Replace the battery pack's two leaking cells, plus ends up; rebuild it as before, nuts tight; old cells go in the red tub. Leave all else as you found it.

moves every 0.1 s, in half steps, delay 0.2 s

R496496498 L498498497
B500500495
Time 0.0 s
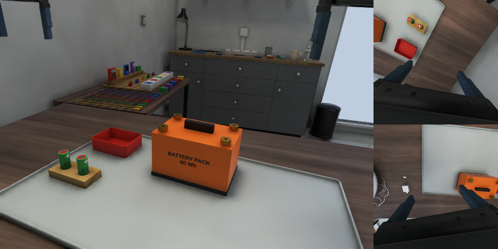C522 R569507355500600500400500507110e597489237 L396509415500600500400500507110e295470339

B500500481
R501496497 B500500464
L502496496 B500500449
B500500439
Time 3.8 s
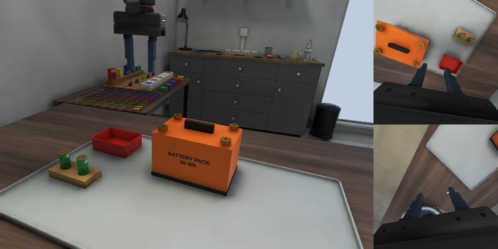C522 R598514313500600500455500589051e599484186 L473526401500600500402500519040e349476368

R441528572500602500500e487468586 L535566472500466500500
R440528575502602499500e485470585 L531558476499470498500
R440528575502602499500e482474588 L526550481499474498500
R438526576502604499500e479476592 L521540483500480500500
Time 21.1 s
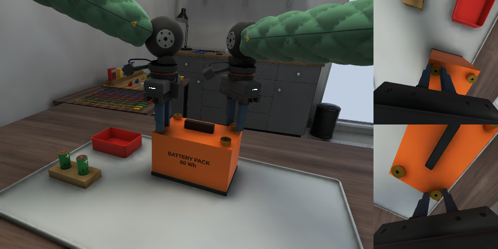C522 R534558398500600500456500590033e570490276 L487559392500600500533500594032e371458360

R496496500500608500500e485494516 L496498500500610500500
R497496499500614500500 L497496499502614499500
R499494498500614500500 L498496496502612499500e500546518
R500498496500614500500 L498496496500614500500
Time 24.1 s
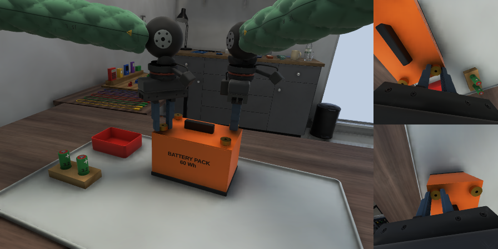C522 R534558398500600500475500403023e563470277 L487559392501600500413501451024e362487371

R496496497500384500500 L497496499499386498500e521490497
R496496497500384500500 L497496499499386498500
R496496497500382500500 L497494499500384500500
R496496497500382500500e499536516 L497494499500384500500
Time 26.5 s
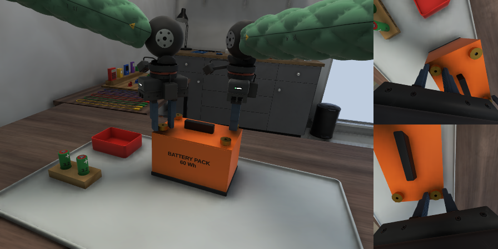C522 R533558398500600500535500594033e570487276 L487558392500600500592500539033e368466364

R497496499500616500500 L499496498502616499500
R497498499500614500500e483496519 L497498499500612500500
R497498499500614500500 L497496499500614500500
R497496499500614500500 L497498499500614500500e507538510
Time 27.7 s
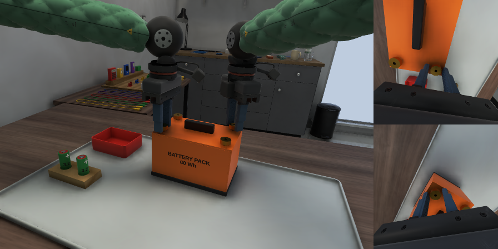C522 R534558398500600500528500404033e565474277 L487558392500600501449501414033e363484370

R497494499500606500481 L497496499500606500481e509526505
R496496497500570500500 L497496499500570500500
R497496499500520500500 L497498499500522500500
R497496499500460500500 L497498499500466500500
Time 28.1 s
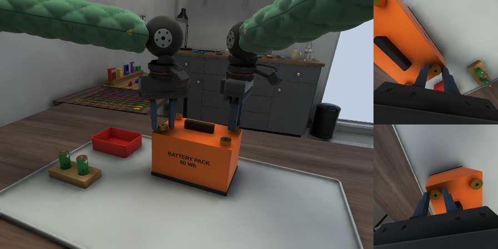C522 R534558398500600500457500410033e562468277 L487558392501600500405501468033e362488371

R496496497499412498500 L497498499500422500500
R498496496499392498500 L497498499500402500500
R497496499500386500500 L497498499500398500500e516492497
R497496499500384500500e503540516 L497498499500398500500
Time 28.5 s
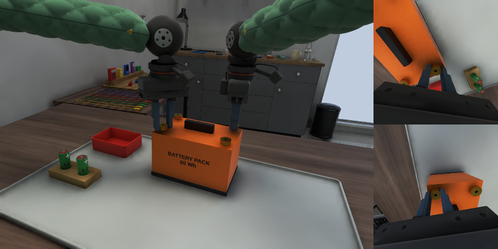C522 R534558398501600500486500401023e563470277 L487558392500600500416500446024e362487371

R497496499500384500500 L497498499500398500500
R497496499500386500500 L497498499500398500500
R497496499500388500500 L497498499500400500500
R497496499500388500500e499534516 L497498499500400500500e518490496
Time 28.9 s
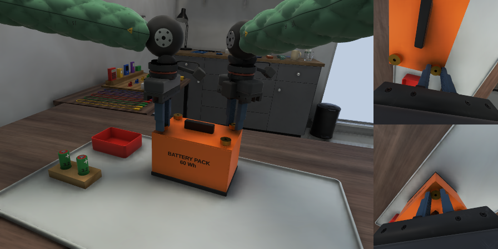C522 R534558398500600500565500424023e566475277 L487558392500600500476500403024e363483370

R497496499500386500500 L497498499500400500500
R497496499500384500500 L497498499500398500500
R497496499500386500500 L497498499500398500500e520490495
R497496499500384500500e494528516 L497498499500396500500
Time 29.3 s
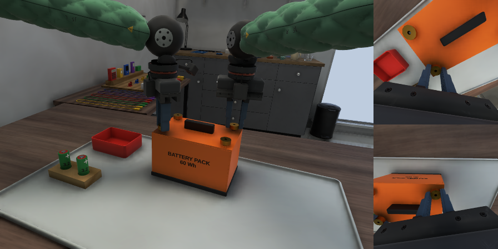C522 R534558398500600500600500495023e568480276 L487558392500600500546500411024e364479369

R497496499500386500500 L497498499500400500500
R497496499501388497500 L497498499500400500500
R497496499502388499500 L497498499500400500500e522486494
R497496499500386500500 L497498499500398500500
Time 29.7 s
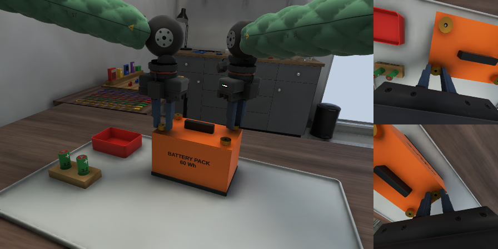C522 R534558398500600500570500571023e569484276 L487558392500600500594500467024e365474367

R496494497500386500500 L499498498500398500500
R496494497500388500500e492524517 L496496497500396500500
R497494499500394500500 L497496499502388499500
R497494499499432498500 L497494499501386497500e527476487
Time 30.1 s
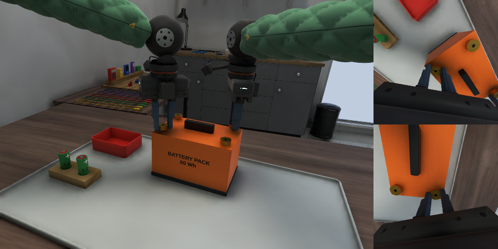C522 R534558398500600501495499600023e570488276 L487558392500600500592500539024e367468365

R497496499499474498500 L497494499499394498500
L497494499500434500500
L497494499500476500500
hold
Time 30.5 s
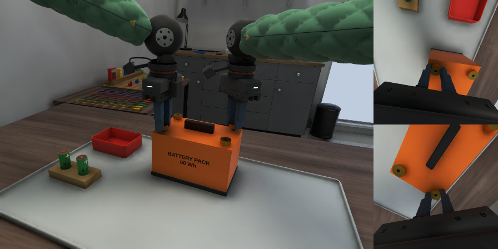C522 R534557398500600500455500589023e571490276 L487558392501600500538500593024e370460361

hold
R498474496500502500500 L496476497
R501456497500506500500 L495458498
R509452496500520500500 L487456500500506500500
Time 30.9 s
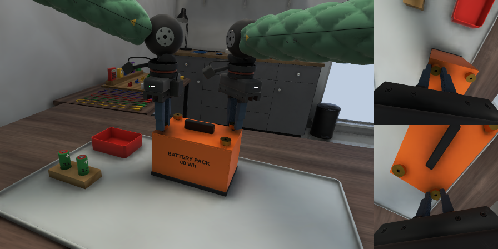C522 R534557398500600500456500590023e570490276 L487557392500600500534500594024e370459361

R522464494500538500500 L477470502500514500500
R539488493500564500500e498498501 L458494509500530500500
R551514491500586500500 L441514515500546500500
R564538490500600500500 L422534522500566500500
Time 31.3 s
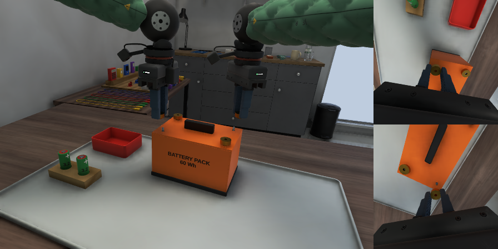C522 R537549397500600500475500597023e571486275 L484550392501600500541499591024e367456360

R567554488502602499500 L415544521500578500500
R571568486502608499500e510534498 L407554520500588500500e430562524
R566574489502608499500e504534505 L409558519501592502500e434562520
R563578488500608500500e502538510 L409560519501594502500e435566517
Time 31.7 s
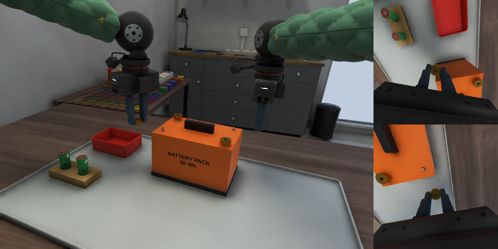C522 R551558395500600500546500589023e574488271 L468558397501600500580499561024e352463363

R557578489500602500500 L412562520500594500500e436568515
R547574491500590500500 L415564521500594500500e439566511
R534566493500572500500 L418562519500592500500e446562508
R522556494502546499500 L425558515500584500500e453554504
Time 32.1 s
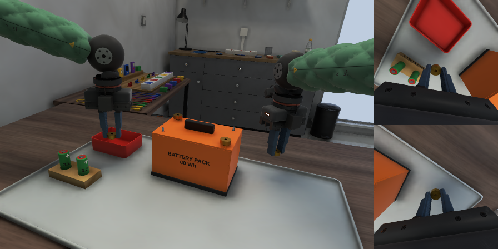C522 R564576393500600500594500533023e577493268 L449572401500600500600500496024e335474366

R511548495502524499500 L434552514502574499500
R503536496499510498500 L445546510502558499500
R499524498 L458538509501540502500
R500510500 L474530506501522502500
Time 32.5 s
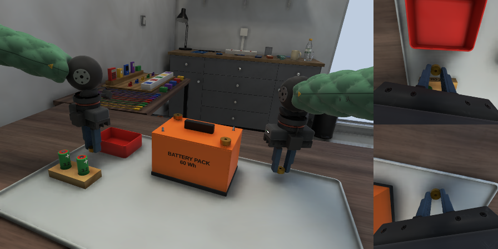C522 R569588392500600500600500503023e578499268 L434584405501600500581500442024e322484366

R501502497500500500517 L488522503500508500500
hold
L499500498
R499496498
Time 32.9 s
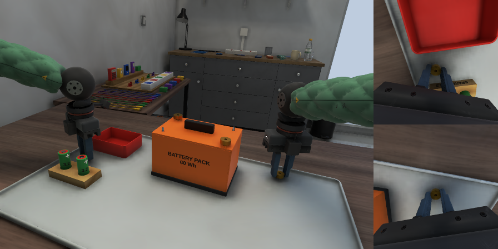C522 R569591392500600500600500503023e578500269 L430590406500600500572500431024e318489366

L499498498500502500516
hold
L499498498500500500500
hold
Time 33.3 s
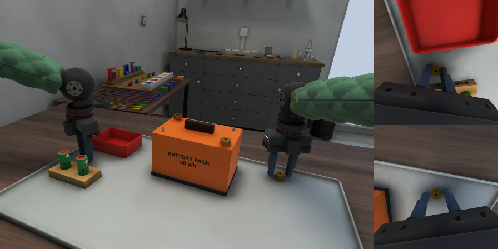C522 R569591392500600500600500503040e578500269 L430591406500600500572500430030e317489366

hold
hold
L499496498
hold
R501496497 L501496497
L501496497
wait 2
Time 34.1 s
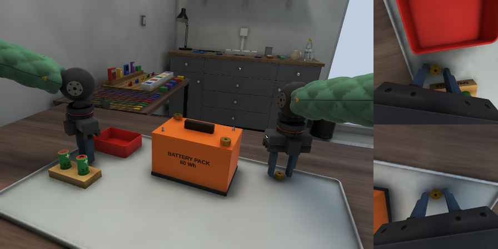C522 R569591392500600500600500503040e578500269 L430591406500600500572500431040e318489366

R499476498500502500500 L501474497
R496452497500506500500 L506450499500504500500
R488428493502520499500 L522430500500514500500e526480503
R477414489502538499500 L541424503500528500500e545478507
R462408485501562502500 L564422505502546499500e563482512
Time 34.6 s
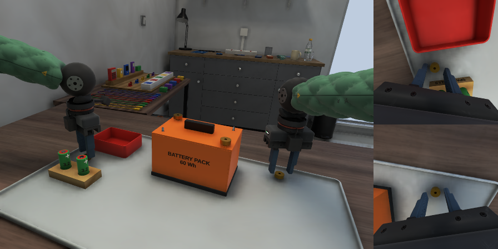C522 R569586392500600500600500501040e578498269 L431586406500600500571500430040e317487365

R449414480501580502500 L577432508502562499500e577494517
R438422476500592500500 L585438511500574500500e586500519
R432434473498594501500 L584446509500580500500e588506518
R425442472498596501500 L586452508500584500500e589510515
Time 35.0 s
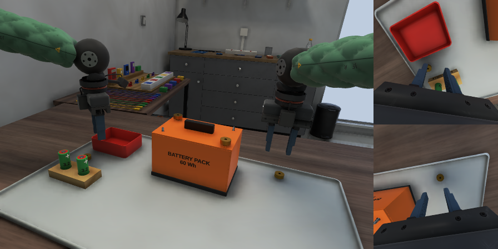C522 R561569390500600501592500460040e578488265 L443571407501600501546500411040e326481366

R422448471500596500500e479456508 L584456509502584499500e591514514
R419456470500598500500e477456508 L588458509502586499500e596516512
R421464469501596502500e478462510 L588460509502586499500e602518509
R426476471499590503500e478470515 L591466510500586500500
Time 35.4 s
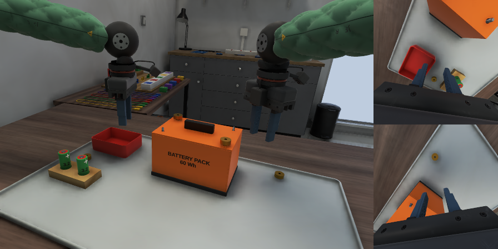C522 R546557384501600501545500411040e577476262 L461561410500600500487500401040e342481369

R432482473498582501500 L593470509500588500500
R443496478498564501500 L586476508502582499500
R457508485500542500500 L574482507502570499500
R475508490500522500500 L556492507502550499500
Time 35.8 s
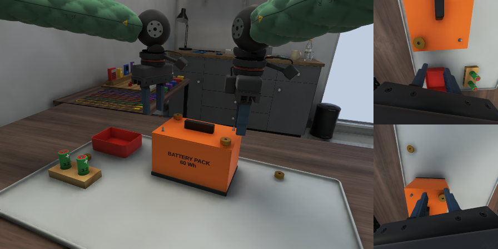C522 R531552378500600500481500402040e573466261 L481554412500600499431500428040e361482370

R488502494500508500500 L542502504502532499500
R495498498 L526506503502518499500
R497496499500500500500
hold
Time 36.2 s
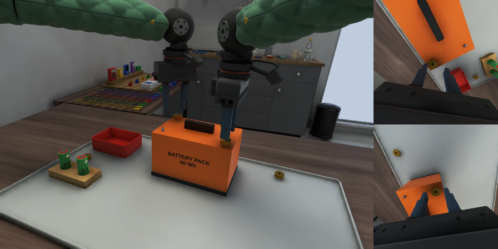C522 R525553376500600500461500408040e572464262 L494553414500600500408500460040e375486369

hold
hold
R497498499
L497498499
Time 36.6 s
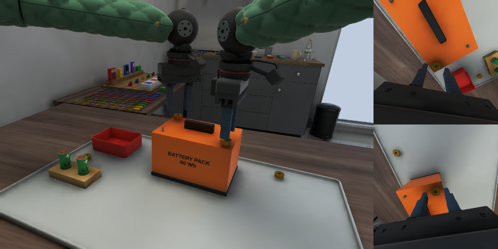C522 R525553376500600500461500408040e572464262 L496553414501600501407501463040e376486369

hold
R496496500
hold
R497496499
R499498498 L496500497
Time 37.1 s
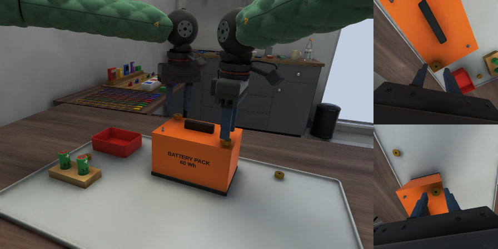C522 R525554376500600500461500408040e572464262 L496553414501600501407501463040e376486369

R497512499 L496512497498500501500
R496524500 L496524497
R496526500 L498526496
R497518499 L498518496
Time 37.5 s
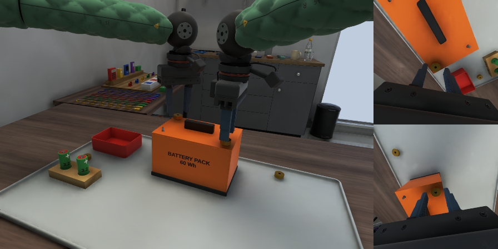C522 R525556376500600500461500408040e572465262 L496555414500600500407500463040e376487369

L496508497
hold
L497496499
R497498499500500500474 L497496499500500500474
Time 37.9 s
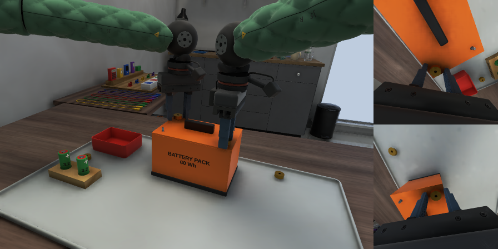C522 R525559376500600500461500408040e572467263 L496560413500600500407500463040e376490370

hold
hold
hold
hold
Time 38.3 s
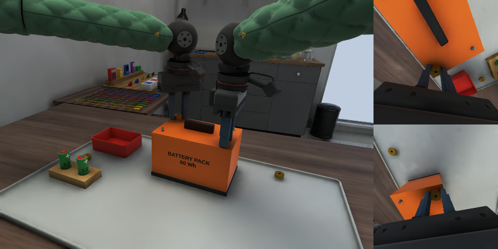C522 R525559376500600500461500408025e572467263 L496559413500600500407500463025e377490370

hold
R497496499500454500500 L497496499500454500500e521502497
R497496499500408500500 L497496499500408500500
R497496499500388500500e506536513 L497496499501388502500
R497496499500386500500 L497496499501386502500
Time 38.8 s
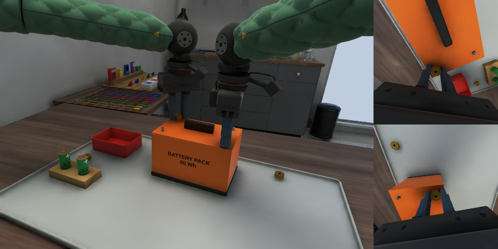C522 R525559376500600500482500402025e573468263 L496559413500600500417500444025e377489369

R497494499500386500500 L497496499500386500500
R497494499500388500500e504536514 L497496499500388500500e523492493
R497494499500388500500 L497496499500388500500
R497494499500384500500 L496496497500384500500
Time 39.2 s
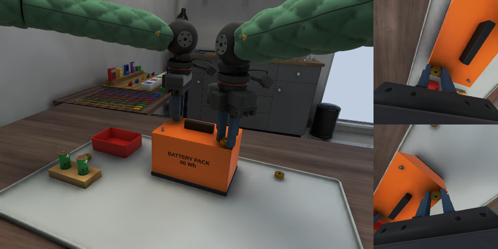C522 R525559376500600500560500420025e575473263 L496559413500600500486500401025e378485368

R497494499500384500500e502532514 L496496497500384500500
R497494499500388500500 L496496497501388502500
R497494499500388500500 L496496497501388502500
R497494499500386500500e500530513 L496496497500386500500e529490491
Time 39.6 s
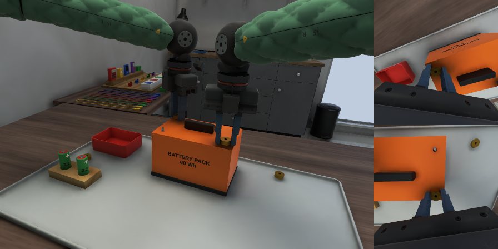C522 R525559376500600500600500492025e577478263 L496559414500600500564500423025e379480367

R497494499500386500500 L496496497500388500500
R497494499500388500500e498526514 L496496497501388502500
R497494499500388500500 L496496497501388502500
R499494498500388500500 L496496497500388500500
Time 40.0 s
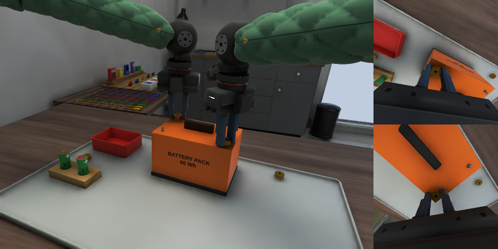C522 R525559376500600500573500569025e578483263 L496559414500600500600500496025e381474365

R499494498500386500500e498524514 L496496497500386500500
R497494499500388500500 L496496497500388500500
R497494499500386500500 L496496497500386500500e538488486
R497494499500392500510 L499496498500390500510
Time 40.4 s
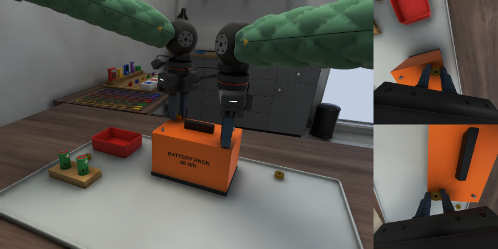C522 R525559376500600500500500600025e579486263 L496559414500600500571500570025e383469362

R499494498500430500508e495516513 L499496498500430500508
R497494499500476500500 L499496498500478500500
R497496499500538500500 L497496499500538500500
R497500499500588500500e491498513 L496496500500588500500
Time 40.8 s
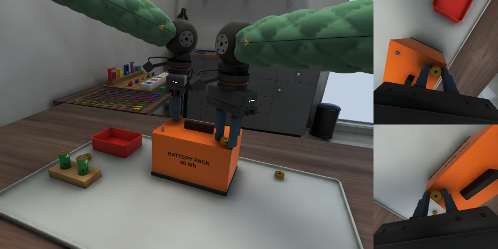C522 R525559376500600500441500581033e580489263 L496559413500600500516500599033e387463359

R497498499500610500500 L496498500500610500500
R497496499500614500500 L497496499500614500500
R497496499500614500500e489492514 L498496496500614500500
R499496498500616500500 L497496499500616500500
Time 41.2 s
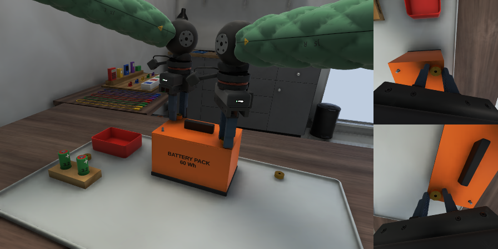C522 R525559376500600500498500600033e580487263 L496559413500600500570500571033e384467362

R496496497500616500500 L496498497500616500500e507546514
R496498497500612500500 L497498499500612500500
R497496499500612500500e487490515 L499498498500612500500
R497496499500614500500 L497498499499614498500
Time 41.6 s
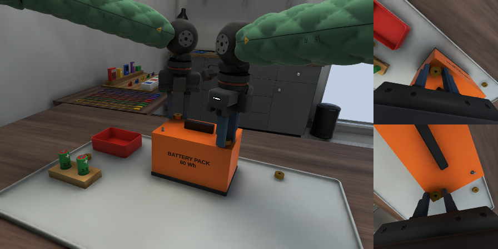C522 R525559376500600500573500568033e579484263 L496559413500600500600500495033e381473365

R497494499500614500500 L497496499499614498500e507542510
R497496499500614500500 L496496497500614500500
R497496499500614500500e485486516 L498494496500614500500
R497496499499614498500 L497498499500614500500
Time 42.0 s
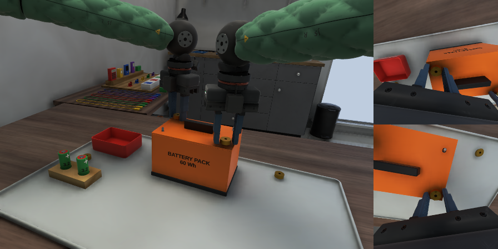C522 R525559376499600500600501492033e578479263 L496559414500600500564500423033e379479367

R497496499499614498500 L496498500500612500500
R497498499500616500500e485488516 L497496499499614498500e513534505
R497496499500614500500 L499498498499614498500
R498496496500614500500 L499496498500614500500
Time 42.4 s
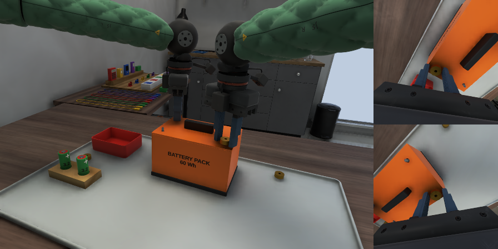C522 R525559376500600500568500427033e576475263 L496559413499600500496500400033e378484368

R497496499500614500500e482484518 L497498499500616500500
R497496499500604500481 L497496499500606500481
R497496499500570500500 L495498498500570500500
R499496498500522500500 L496496497500520500500
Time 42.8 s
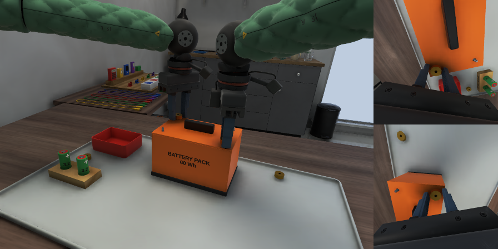C522 R525559376500600500482500402033e573469263 L496559414500600500417500444033e377488369

R499496498500462500500 L499496498500460500500
R499496498499412498500 L499496498500414500500e522494494
R499496498499390498500 L499496498500390500500
R499496498500388500500e503534516 L499496498500388500500
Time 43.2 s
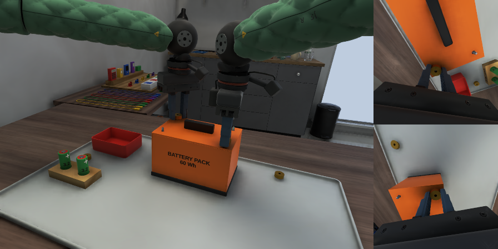C522 R525559376500600500482500402024e573468263 L496559413500600500418500443024e377489370

R497496499500386500500 L497496499500386500500
R497496499500386500500 L497496499500386500500
R497496499500386500500e504536514 L497496499500386500500
R498496501500388500500 L499496498500388500500
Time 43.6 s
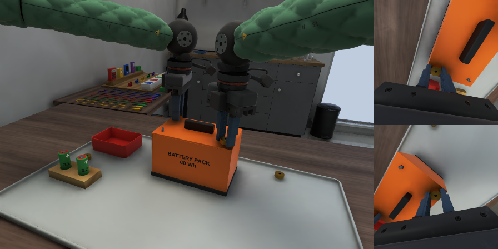C522 R525559376500600500561500421024e575473263 L496559413500600500487500401024e378485368

R498496501500386500500 L499496498502386499500e528490493
R498496501502386499500 L499496498502386499500
R498496501503388501500e500526513 L499496498500388500500
R497496499500388500500 L499496498500388500500
